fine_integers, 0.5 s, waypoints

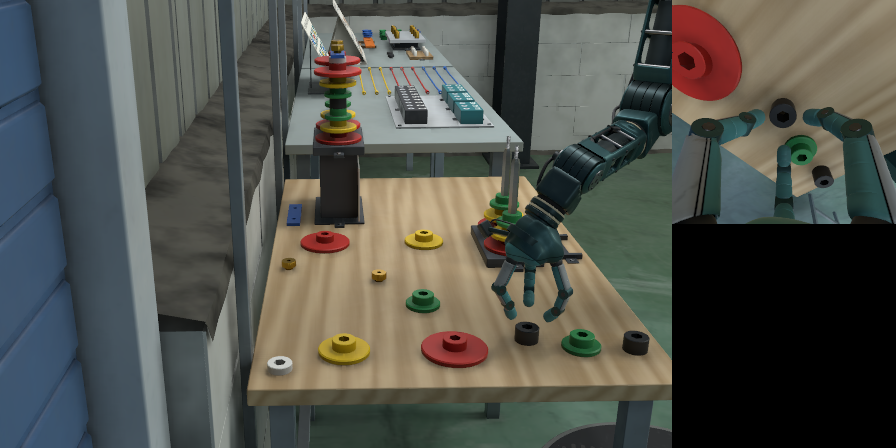R 301 330 62, -1 -1 -100, -83 -56 1, 51, tips 0 -34 152, 29 17 153, -29 17 152. Base. Camera 313 1556 650, 24 -91 -35, -97 -25 -1
30133,33019,6235,27615,-14745,-83,5111,0,-3393,15241,2950,1703,15288,-2907,1678,15231,0,0,0

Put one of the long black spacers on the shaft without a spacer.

30114,33051,5260,27682,-14810,-143,5035,0,-3291,15240,2878,1639,15280,-2814,1625,15228,8,0,0
